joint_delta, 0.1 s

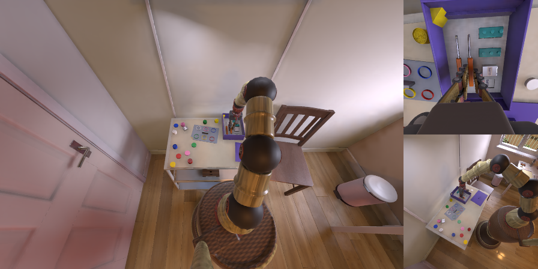R joints 32 35 32 75 2 38 -9, 579 -331 53, 1 2 -100, -42 -91 -3, 12. Torso joints 230. Base. Camera 45 159 951, 52 -22 -83, -38 -92 0

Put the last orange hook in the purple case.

R498500500500500500502496 B500500500
